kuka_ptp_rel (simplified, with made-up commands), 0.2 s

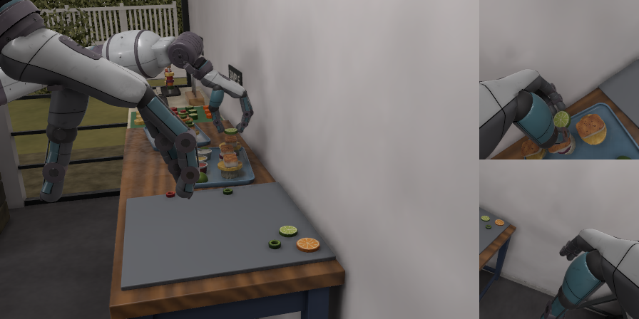R joints 115 73 -46 128 81 -98 50, 582 -329 313, 1 0 -100, 100 0 1, 119, tips 21 -14 152, 30 130 154, 6 130 155. L joints 137 76 -98 101 76 -63 32, 760 501 147, 0 0 -100, -100 -6 0, 35, tips 21 -29 153, 34 -84 154, 9 -84 155. Torso joints 369. Camera 679 -805 496, 7 94 -33, 100 -9 -3

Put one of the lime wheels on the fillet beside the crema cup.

R: PTP_REL {A1 0.13, A2 -0.11, A3 0.03, A4 -0.09, A5 0.03, A6 -0.13, A7 -0.02}
L: PTP_REL {A1 0.12, A2 2.19, A3 0.14, A4 -4.39, A5 2.98, A6 1.00, A7 -6.38}
L: GRIP(33.9)
SET_torso({t1 -1.0})
